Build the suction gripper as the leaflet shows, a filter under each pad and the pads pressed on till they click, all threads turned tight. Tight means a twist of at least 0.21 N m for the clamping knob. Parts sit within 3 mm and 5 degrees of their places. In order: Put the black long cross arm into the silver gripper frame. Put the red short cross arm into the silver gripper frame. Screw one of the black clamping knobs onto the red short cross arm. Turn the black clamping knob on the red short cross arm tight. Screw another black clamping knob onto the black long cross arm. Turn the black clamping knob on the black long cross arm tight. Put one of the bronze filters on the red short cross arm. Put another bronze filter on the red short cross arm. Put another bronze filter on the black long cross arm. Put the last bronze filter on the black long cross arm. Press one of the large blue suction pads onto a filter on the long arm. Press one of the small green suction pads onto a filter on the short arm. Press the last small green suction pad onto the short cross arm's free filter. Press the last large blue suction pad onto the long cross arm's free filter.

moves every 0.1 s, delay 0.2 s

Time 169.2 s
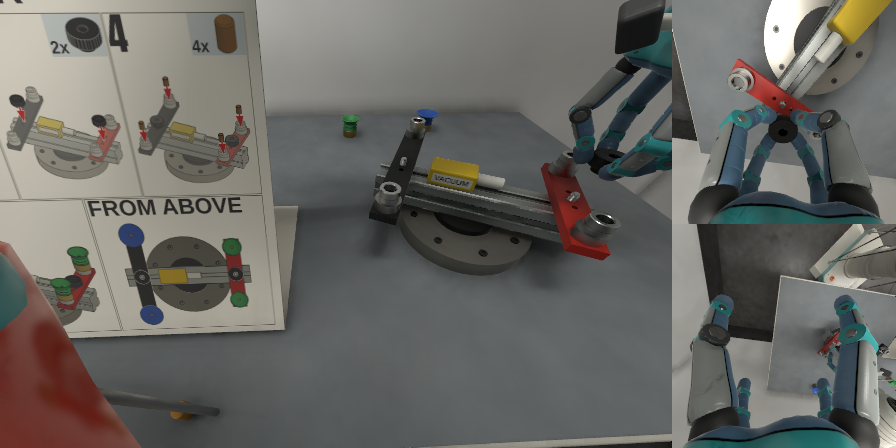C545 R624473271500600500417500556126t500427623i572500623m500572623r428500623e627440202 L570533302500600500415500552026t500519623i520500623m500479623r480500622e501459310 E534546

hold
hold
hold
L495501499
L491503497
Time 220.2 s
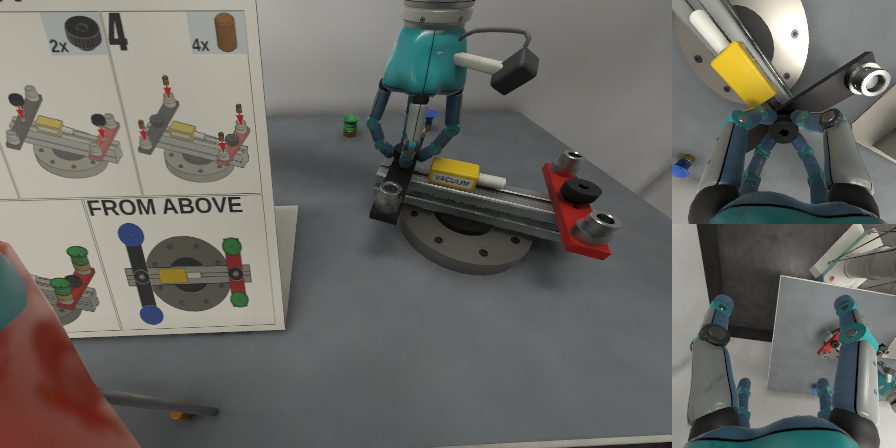C545 R624473272500600500417500556126t500427623i572500623m500572623r428500623e627440202 L524539320501600501468501405025t500519622i519500622m500480622r481500622e457463338 E534546

L499500500501555500500i475503485m498526485r525503485
L499500500500555500500i475503485m498526485r525503485
L499500500500555500500i475503485m498526485r525503485e500497500
L499500500501543500500i475503485m498526485r525503485
L499500500501521500500i475503485m498526485r525503485
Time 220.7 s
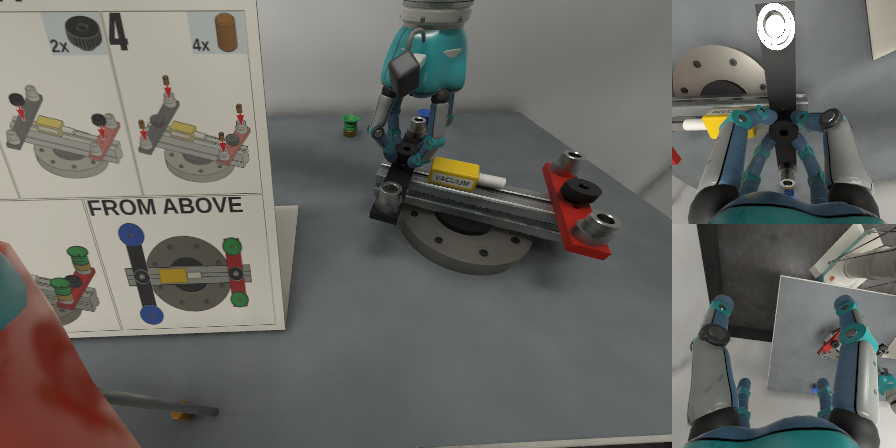C545 R624473272500600500417500556126t500427623i572500623m500572623r428500623e627440202 L524539320501600500401501487025t500519622i519500622m500480622r481500622e457462338 E534546

Li475503485m498526485r525503485
Li475503485m498526485r525503485
L499500499500500500500i475503485m498526485r525503485
Li475503485m498526485r525503485
Li475503486m498526485r526503485
Lt500491496i486502494m499514494r514502494
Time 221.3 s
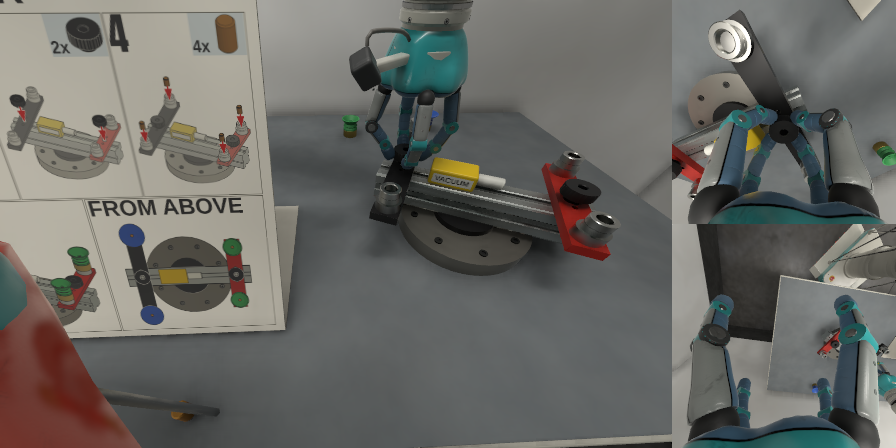C545 R624473271500600500417500556126t500427623i572500623m500572623r428500623e627440202 L524539320501600500400501506025t500519622i519500622m500480622r480500622e457462338 E534546

Lt500501500i499500500m500501500r501500500
Lt500502500i501500500m500499500r499500500
L499500500t500503500i502500500m500498500r498500500
Lt500503500i503500500m500497500r497500500
Lt500502500
Lr499500500
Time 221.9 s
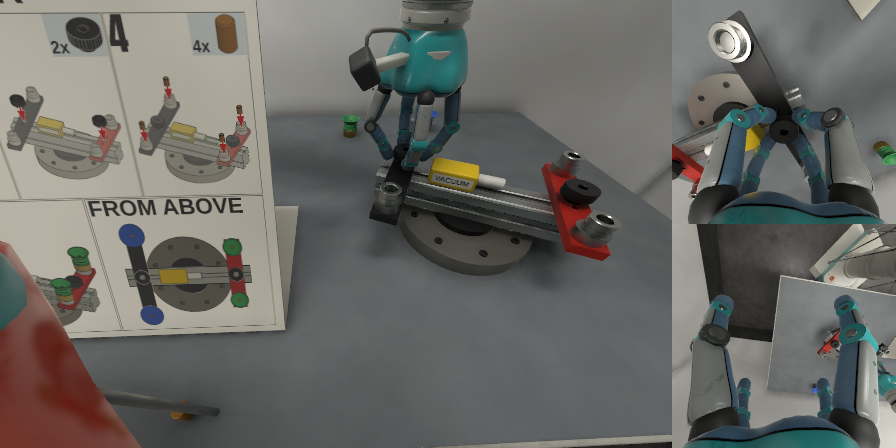C545 R624473271500600500417500556126t500427623i572500623m500572623r428500623e627440202 L524539320501600500400501506031t500522622i522500623m500478623r478500622e457462338 E534546

Li502500500m500499500
Lt500501500i502500500m500498500r499500500
L500498499t500502501i502500500r498500501
L500497499500487500500i502500500
L500496499500464501500t500502501
L499496499499447501500r499500500
L499496499499442500500r499500500
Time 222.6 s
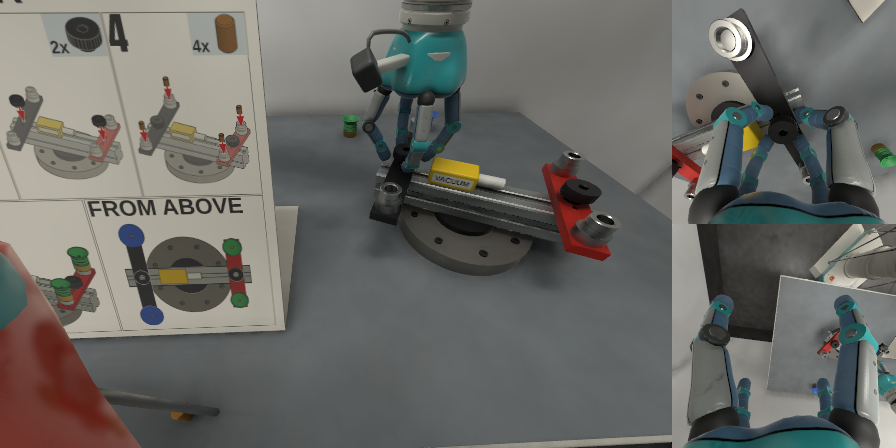C545 R624473272500600500417500556126t500427623i572500623m500572623r428500623e627440202 L524539320501600500400501491037t500525623i525500623m500474623r475500623e457462337 E534546

L499497499500441500500
L500497499500441500500
L500497499500441500500e501496500
L499497500500441500500
L499498499500440500500
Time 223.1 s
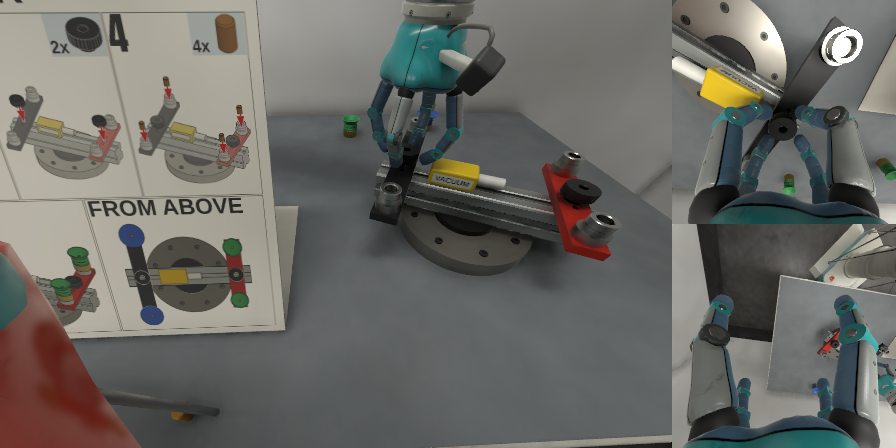C545 R624473272500600500417500556126t500427623i572500623m500572623r428500623e627440202 L524538320500600500460500408038t500526623i526500623m500474623r474500623e457462337 E534546

L499499499500442500500
L500499499500441499500
L500499499500441499500
L499499499500441500500
L499498499500441500500
